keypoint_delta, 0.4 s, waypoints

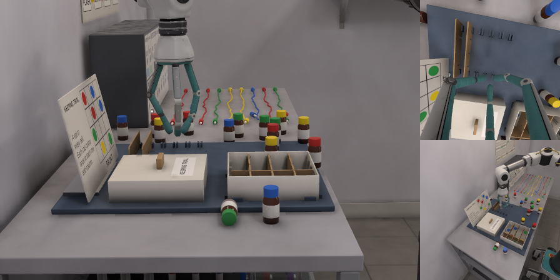R -79 318 1331, 0 100 0, 93 0 -38, 19, tips 0 -16 199, 13 8 200, -14 8 199. Base. Camera 403, -1 25 97, 100 2 0

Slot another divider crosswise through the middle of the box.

R433504576500500486497501514t500499500i500500500m500500500
